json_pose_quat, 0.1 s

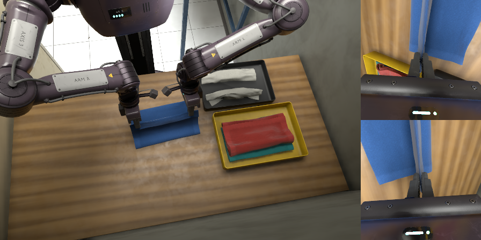R 367 -85 99, 37 -2 -93, 93 -5 37, 4. L 378 130 99, 37 -2 -93, -93 4 -37, 4. Base. Camera 693 -45 1012, -30 13 -94, 30 95 3
{"right": {"position": [0.367, -0.085, 0.099], "rotation": [0.137, 0.711, 0.677, 0.131], "gripper": 0.004}, "left": {"position": [0.378, 0.130, 0.099], "rotation": [0.129, -0.679, 0.709, -0.137], "gripper": 0.004}, "base": [0.000, 0.000, 0.000]}

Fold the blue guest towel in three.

{"right": {"position": [0.349, -0.084, 0.081], "rotation": [0.154, 0.708, 0.674, 0.144], "gripper": 0.000}, "left": {"position": [0.359, 0.131, 0.081], "rotation": [0.147, -0.675, 0.707, -0.152], "gripper": 0.000}}
